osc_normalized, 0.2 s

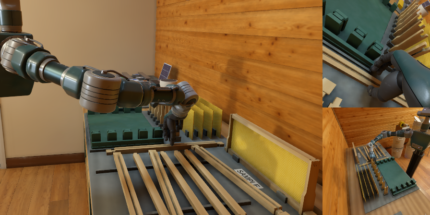R 541 -303 912, 1 0 -100, 27 96 0, 33, tips 15 23 124, 23 71 125, 6 71 125, -10 40 66, -21 39 59. Base. Camera -43 -1230 1323, 49 84 -25, 87 -50 3

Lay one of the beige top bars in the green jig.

[0.033, -0.013, -0.079, 0.004, 0.014, 0.014, 0.31, 0.000, 0.000, 0.000, 0.000, 0.000, 0.000, 0.000, 0.000, 0.000, 0.000, 0.000, 0.000, 0.000, 0.000, 0.000, 0.000, 0.000, 0.000]
